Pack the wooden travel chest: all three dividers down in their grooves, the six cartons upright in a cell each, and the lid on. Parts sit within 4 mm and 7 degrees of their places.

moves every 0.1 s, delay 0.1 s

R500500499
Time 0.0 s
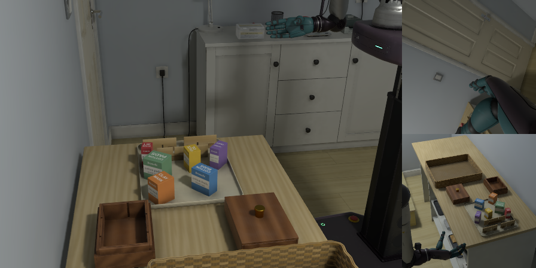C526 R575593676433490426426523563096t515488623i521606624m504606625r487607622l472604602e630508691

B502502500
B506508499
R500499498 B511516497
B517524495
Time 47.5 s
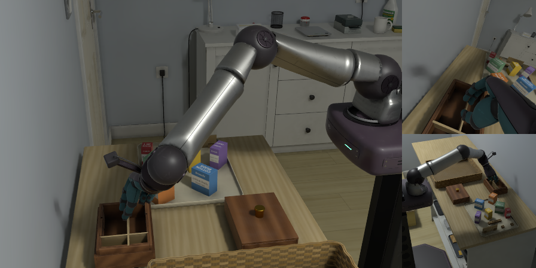C526 R459654474461592497487498599016t515531624i523563625m506562625r490541566l478539560e533568508

R528494566502500504500e509463547
R528495566e511466543
R528496566e513469541
R527497566502500499500e515472540
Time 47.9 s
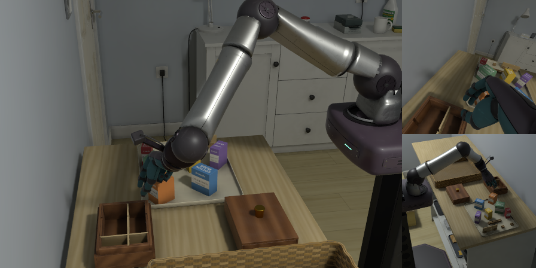C526 R468652495457590498487496599016t515531624i523563625m506563625r490540566l479539560e535555523

R527497566502500496500e516475539
R526498565502500494500e518477538
R526498565502500493500e519478537
R526499566502500491500e520480536
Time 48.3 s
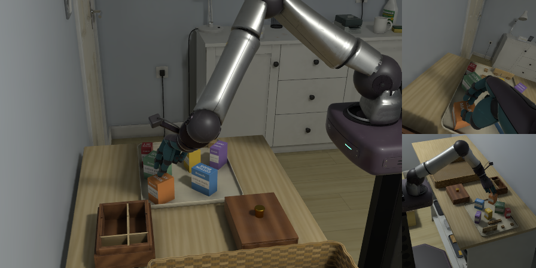C526 R476652516460592500487495599016t515531624i523563625m506563625r490540566l479539560e540546536

R526499566502500490500e521482535
R525499565502500488500e521484534
R525499565502500486500e521487532
R524499565502500483500e520490531
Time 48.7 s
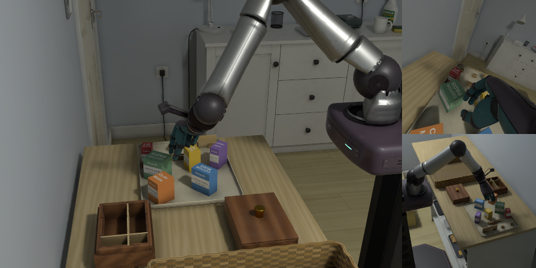C526 R483652535469595501486494599016t515531624i523563625m506563625r490540566l479539560e547539548

R524500565502501481500e517494530
R523501565502500477500e514498529
R522502564503500474500e509504527
R522504564503500471500e504511526
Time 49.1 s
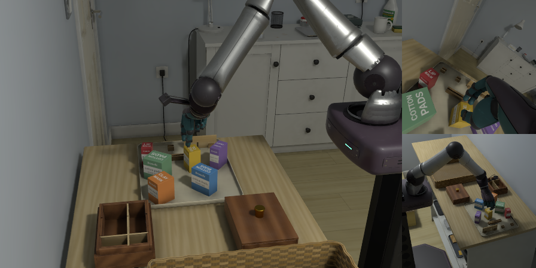C526 R492652559493600504485495599016t515531624i523563625m506563625r490540566l479539560e553536558

R522505564503500468500e499517524
R522507562502500470500e496520522
R521510558502500475500e496520520
R519512548502499482500e497517517
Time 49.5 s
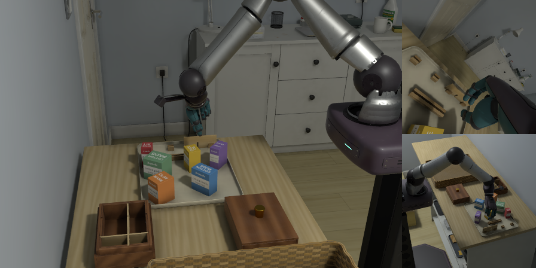C526 R500654580527596507484497599016t515531624i523563625m506563625r490540566l479539560e554541566

R514513534
R509512520501499495500
hold
hold
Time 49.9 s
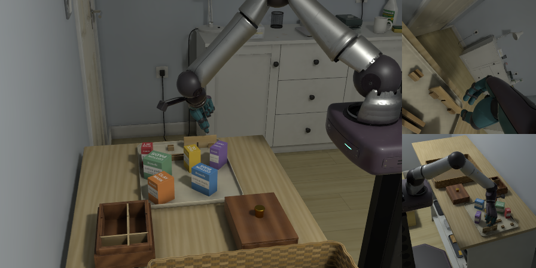C526 R505658591538592509483498598016t515531624i523563625m506563625r490540566l479539560e553546571

hold
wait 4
R500499498
hold
hold
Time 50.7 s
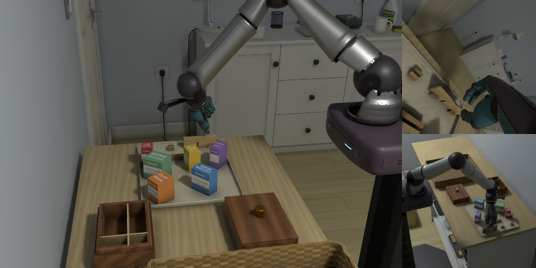C526 R505659591538592509482498598016t515531624i523563625m506563625r490540566l479539560e553546571

hold
hold
R502504500500501500500
R502508500t500505500i500495500m500495500
R503516500
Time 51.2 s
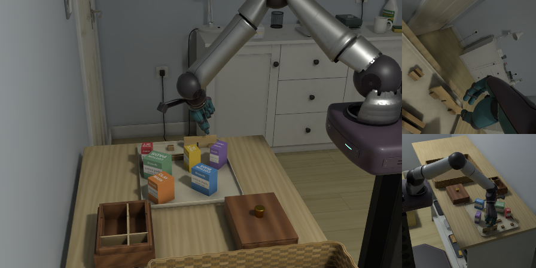C526 R505659591538592509483498599016t515531624i524563625m506562625r490540566l479539560e552546571

R502521500i500495500m500495500
R502521500t500504500i500494500m500495500
R502517500t500504500i500495500m500495500
R502510500t500504500i500494500m500494500
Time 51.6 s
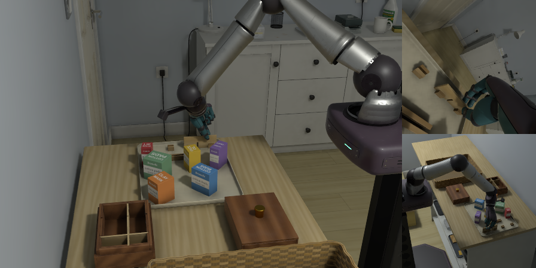C526 R505665591539592509483498599003t515537624i524556626m506556626r490540566l479539560e550550571

Rt500501499i500498499m500499499
Rt501505498i499497498m500498498r500500499l500500499
Rt501510496i499496497m499497497r500500497l500500497
Rt501512496i499495498m499496498
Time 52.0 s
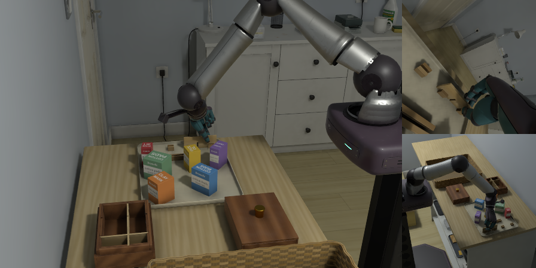C526 R506667591539592509483498599001t515538624i524554625m507554625r490540565l479539559e549552571

Rr500500497l501500497
R501496500t501509497r500500497l501501498
R501490500l501501498e504495502
R501478500t501508497m500496498r500500497l500500498e509487501
